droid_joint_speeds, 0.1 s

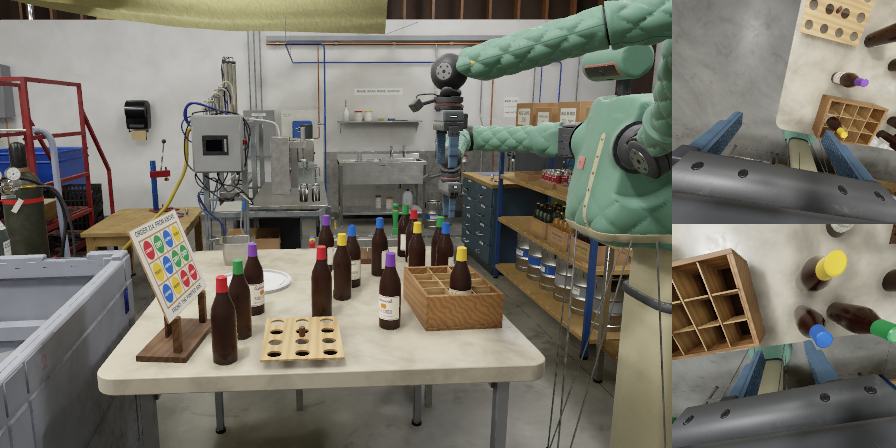R joints 89 63 -96 135 -96 85 -113, 549 -246 288, 0 0 -100, 9 -100 0, 55. L joints -30 130 30 104 122 -77 31, 726 418 545, 0 0 -100, 0 -100 0, 110. Torso joints 925. Base. Camera 1053 1752 667, -4 -98 -20, -100 4 -1

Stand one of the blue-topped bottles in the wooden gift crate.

[-0.04, 0.37, -0.08, -0.02, -0.07, -0.11, -0.22, 0.50, -0.03, 0.00, 0.00, 0.00, -0.01, 0.02, 0.00, 0.00, 0.014, 0.000, 0.000, 0.00]
